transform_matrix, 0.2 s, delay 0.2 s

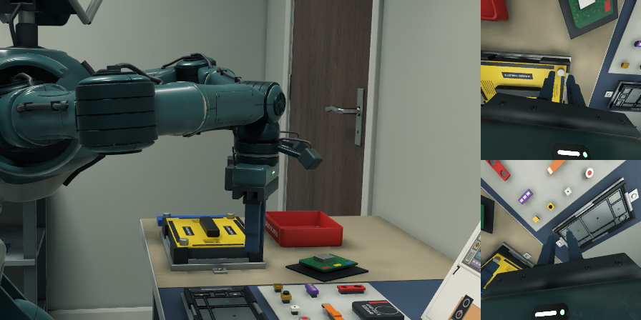R 383 -296 98, 0 -1 -100, -41 -91 1, 23. L 420 -94 84, 0 1 -100, -16 -99 -1, 23. Base. Camera 160 -1318 371, 19 97 -14, 98 -19 3
right matrix: 0.912 -0.410 -0.001 0.383 -0.410 -0.912 -0.007 -0.296 0.002 0.006 -1.000 0.098; gripper: 0.023
left matrix: 0.987 -0.163 0.004 0.420 -0.164 -0.986 0.011 -0.094 0.002 -0.012 -1.000 0.084; gripper: 0.023
base: 0.000 0.000 0.000

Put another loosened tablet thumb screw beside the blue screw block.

left matrix: 0.987 -0.161 0.004 0.421 -0.161 -0.987 0.010 -0.093 0.003 -0.011 -1.000 0.075
